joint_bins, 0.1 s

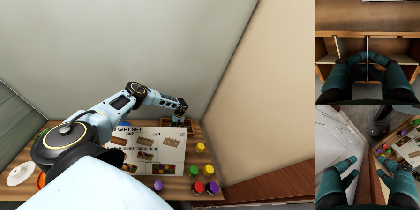R joints 19 133 25 131 -30 92 134, 260 -229 497, 0 0 -100, 0 100 0, 45, tips 19 -31 131, 19 30 131, -19 30 131, -19 -30 131. L joints 75 30 -112 61 -88 58 161, 546 231 41, 1 0 -100, -60 80 -1, 0, tips 18 7 130, 19 -7 130, -19 -7 130, -19 7 130. Torso joints 842. Base. Head 40 45. Camera 113 52 707, 54 45 -71, 64 -77 0

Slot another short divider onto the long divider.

128 128 128 128 128 128 128 103 128 128 128 128 128 128 128 128 128 128 128 128 130 130 128 132 128 130 130 0 128 130 129 128 125 128 128 126 129 128 130 129 128 128 128 128 128 128
